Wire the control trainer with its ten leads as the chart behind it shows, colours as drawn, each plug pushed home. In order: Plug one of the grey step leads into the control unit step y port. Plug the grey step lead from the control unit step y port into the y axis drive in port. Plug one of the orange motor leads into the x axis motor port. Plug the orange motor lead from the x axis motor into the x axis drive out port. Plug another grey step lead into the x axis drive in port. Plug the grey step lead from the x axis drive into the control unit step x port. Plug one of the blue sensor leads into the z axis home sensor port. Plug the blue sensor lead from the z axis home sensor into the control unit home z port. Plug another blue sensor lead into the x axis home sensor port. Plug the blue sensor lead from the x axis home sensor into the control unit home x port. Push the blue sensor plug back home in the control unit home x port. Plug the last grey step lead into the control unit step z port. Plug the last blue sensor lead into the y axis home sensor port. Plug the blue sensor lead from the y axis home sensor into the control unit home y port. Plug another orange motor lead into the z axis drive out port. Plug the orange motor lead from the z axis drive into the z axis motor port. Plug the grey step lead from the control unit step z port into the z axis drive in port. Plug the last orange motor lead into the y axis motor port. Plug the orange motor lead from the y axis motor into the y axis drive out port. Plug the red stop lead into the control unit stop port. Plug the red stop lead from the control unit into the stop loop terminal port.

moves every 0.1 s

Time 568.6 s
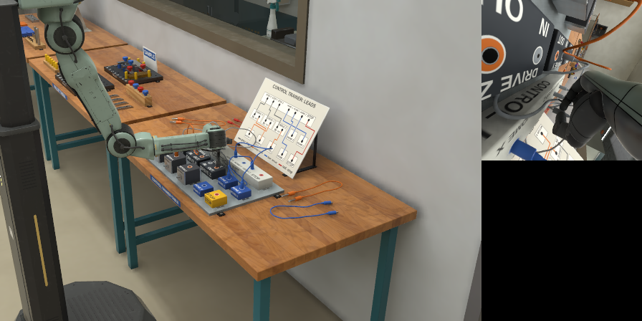C526 R487746802556537574419504558000t523543629i524567632m508554576r487552567e399710719

R499502500
R500503500499500501500
R500503500
R500503500500500500500
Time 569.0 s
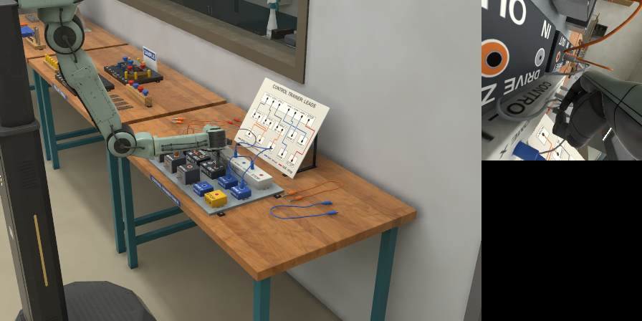C526 R487747802555538574419504558000t523543629i524567632m508554576r487552567e400710719

R500503500
R500502500
hold
hold
R500502500
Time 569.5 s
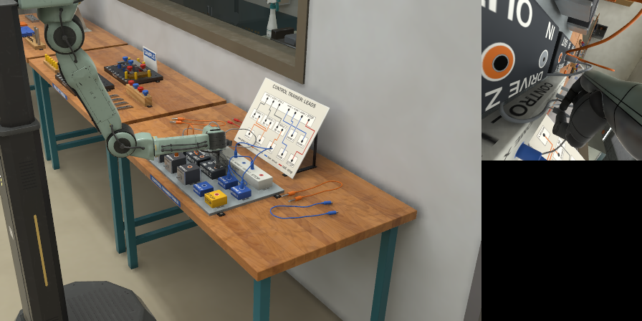C526 R487748802555538574419504558000t523543629i524567632m508554576r487552567e400710719

R500503500
R500504500t501509495i502490494
R500505500t501511494i502489493
R500506500t502513494i503487493
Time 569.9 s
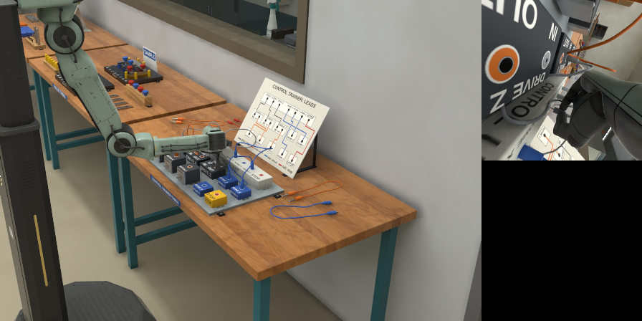C526 R487748802555537574419504558000t522543629i524567632m508554576r487552567e400710719

R500506500t502514493i503486492
Rt503515492i503484490
Rt504517491i501482489
Rt504517491
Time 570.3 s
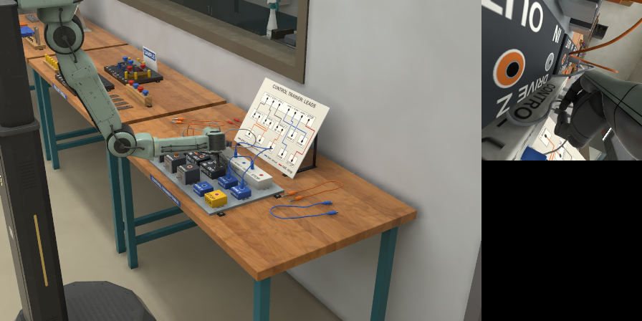C526 R487749802555538574419504559000t520544629i525567632m508554576r487552567e400710719

hold
hold
R500503501t504518490i504482488
Ri504481488
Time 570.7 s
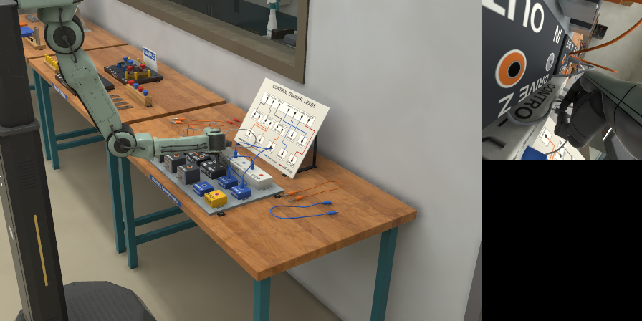C526 R487749802555538574419504558000t520544629i524567632m508554576r487552567e400710719

R501504501
R501505501
R500506501
hold
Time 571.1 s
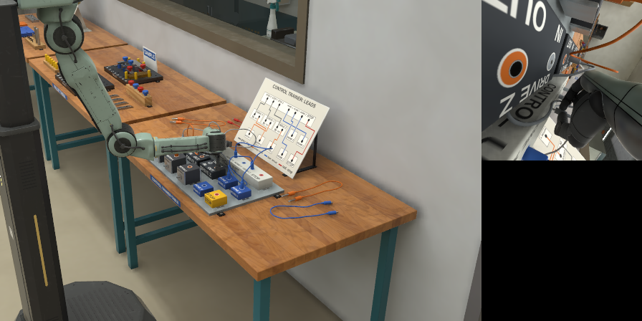C526 R487750802555538574419504558000t520544629i525567632m508554576r487552567e400710719

hold
hold
hold
R500503500
R500501499
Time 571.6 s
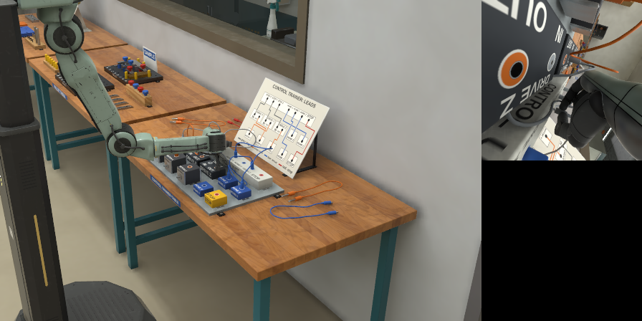C526 R487750802555538574419504558000t520544629i525566632m508554576r487552567e400710719

hold
R500501500
hold
hold
Rt504517491i503483489m500500501r500499501
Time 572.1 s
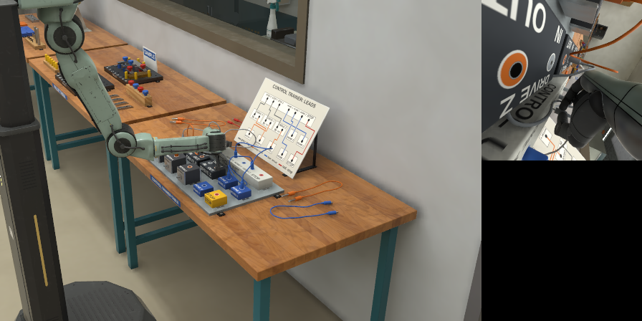C526 R487750802555538574419504558000t520544629i525566632m508554576r487552567e400710719

Rt503509495i501492494m500499506r500498505
Rt502499498i499503497m500500507r500500508
Rt502496500i499507499m500498510r500498510
Rt502495500i499507499m500499508r500498508
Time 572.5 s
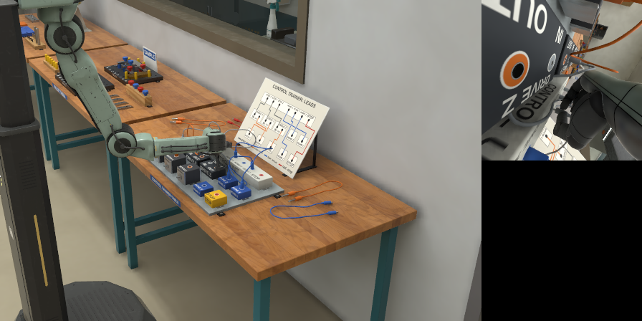C526 R487750802555538574419504558001t522541628i524571630m508552586r487549577e400710719

R500500500t501496501i499506500m500499505r500498504
Rm500501503
Rt500500501
Rt500501500
hold
Ri500499501
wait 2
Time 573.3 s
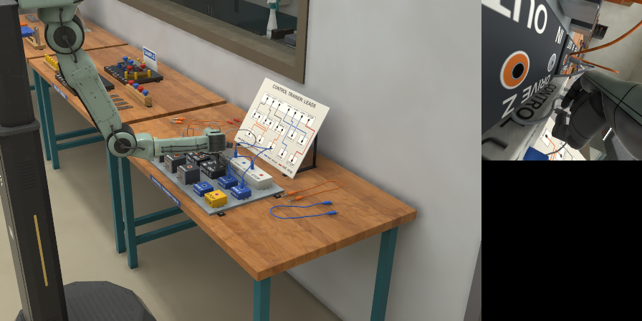C526 R487750802555538574419504558005t523540629i524574631m508553590r487548580e400710719

Ri500499500
hold
R501500499i500499500
R503500498
R504498498
R503494500
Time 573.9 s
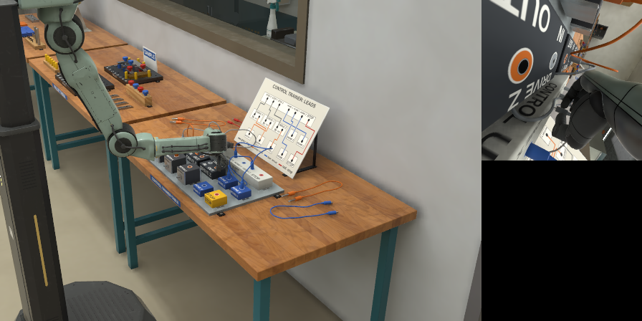C526 R488750801555538574419504558004t523540629i524573631m508553590r487548580e401710719

R501491501
R500491502
R500493502
hold
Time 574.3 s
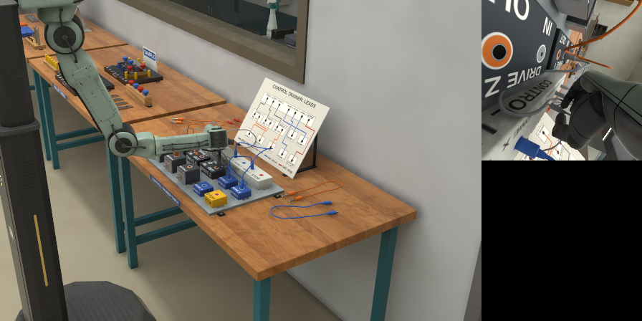C526 R488746802555538574419504558004t523540629i524573631m508553590r487548580e401710719

hold
hold
Rt500503500i501496500
Rt500504500i501495500
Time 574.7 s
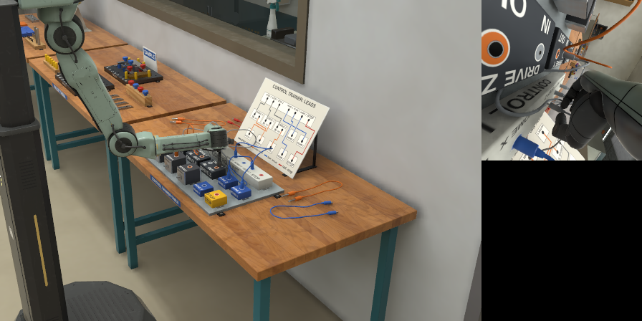C526 R488746802555538574419504558002t523541629i524571631m508553590r487548580e401710719

Ri501495500
Rt499503500i500495500
Rt500503500i500500499
Rt500499500i500498499
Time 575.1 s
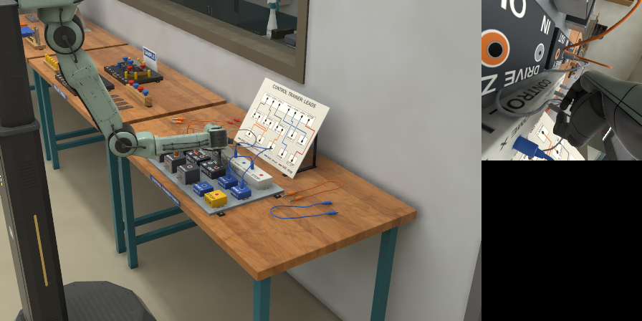C526 R488746802555538574419504558000t522544629i524569631m508553590r487548580e401710719

Rt501506496i502492496m500499498r500500498
Rt502512493i503486493m500499496r500500496
Rt502517491i503483490
Rm500500496r500500496
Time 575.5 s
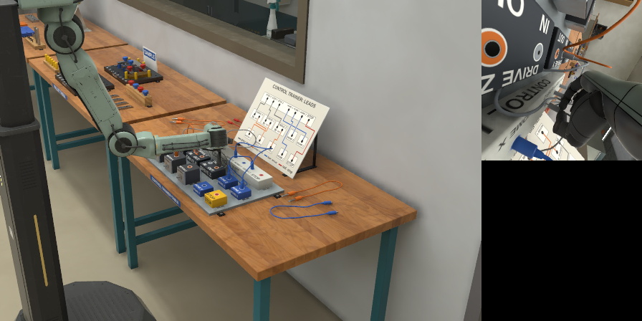C526 R488746802555538574419504558000t523545628i526567631m508552586r487548576e401710719

Rm500500496r500500497
R501502499t502516491i502482490m500500496r500500497
R501504499m500500496r500501497
R500506499i503482489m500500496r500501497
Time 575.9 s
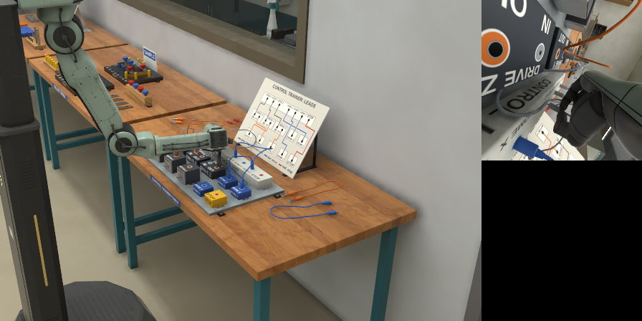C526 R488746802555537574419504558000t523545628i525566631m508552581r487549572e401709719

R500508499
R500510500t502517490m500500497r500501497
R500512500
R500513499m500501498r500501498
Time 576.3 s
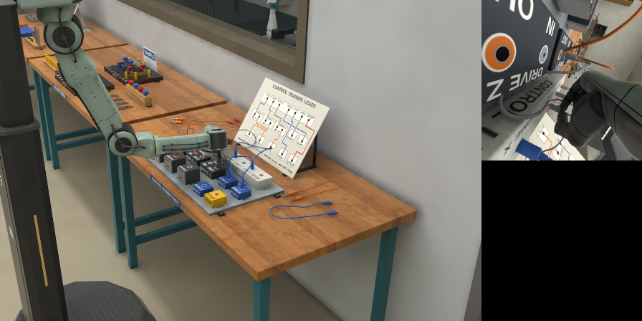C526 R488747802555537574419504559000t521546628i525566631m508552577r487550568e401709719

R500514499
R501511499m500502499r500501499
hold
hold
Rt503514492i503485491m500500501r500500501
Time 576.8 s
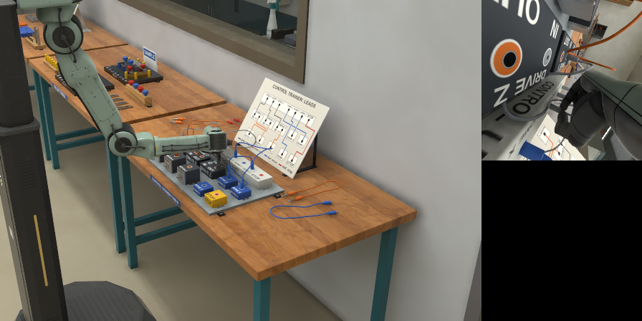C526 R488748802556537574419504559000t521546628i525566631m508554576r487551567e401709719

R501509499t502504496i501496495m500498505r500498505
R500508500t502492500i499508499m499501508r500499506
R500506500t502488501i499512500m500498510r500497509
R500501500t502487502i499512501m500497506r500498508
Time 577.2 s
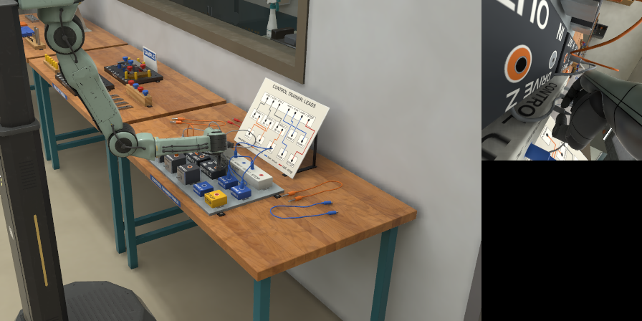C526 R488750802555538574419504559008t522537628i524576630m508552586r487548576e401710719

R500495500t501493501i499509501m500499505r500499506
R499494500t500498500
R498494500t499501500i499500500
R498491499i500498500
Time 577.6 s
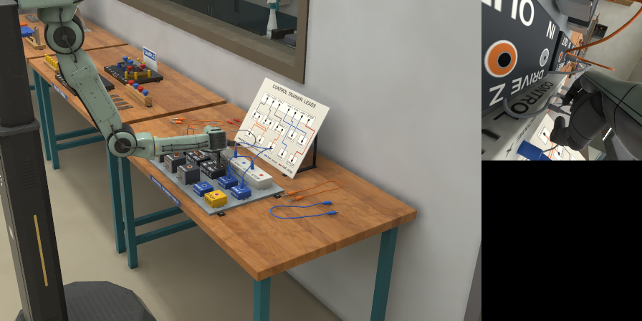C526 R487747802555538574419504559014t522533629i523581630m508552589r487548580e400710719

R498486497t500501500
R496481495i500498500
R495476494i500499500
R493472492
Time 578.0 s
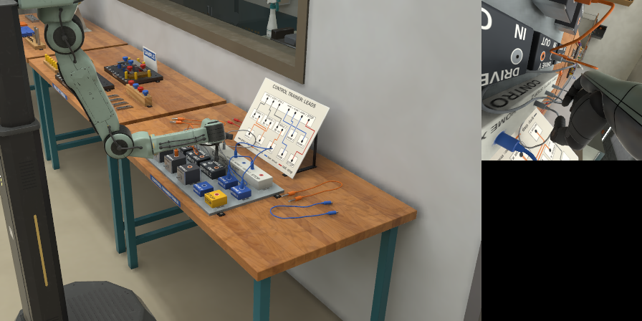C526 R486738799556538574419504559013t522534629i523579630m508552589r487548580e397711718

R492469489
R490469487
R489470485
R491477488
